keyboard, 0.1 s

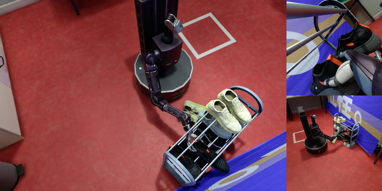R 263 1313 253, 74 0 -67, -67 3 -74, 59, tips 14 7 105, 17 78 107, 3 79 106, -10 80 102, -24 87 86. Base. Camera 1743, -6 90 42, 100 7 0

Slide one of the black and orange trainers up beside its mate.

> a2 r1 w2 x15
